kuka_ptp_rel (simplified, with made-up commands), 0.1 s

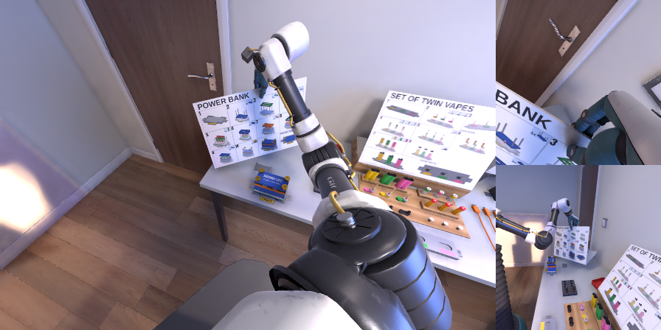R joints 42 48 103 34 -100 24, 517 -492 328, 9 -3 -100, 92 -37 9, 0, tips 15 39 124, 23 53 125, 6 52 124, -10 43 56, -22 42 51. Torso joints 348. Base. Head -39 47. Camera 71 -57 646, 50 -43 -75, -64 -77 2

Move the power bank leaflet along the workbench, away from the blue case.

PTP_REL {A1 -0.33, A2 0.08, A3 0.01, A4 -1.82, A5 -0.60, A6 2.21}
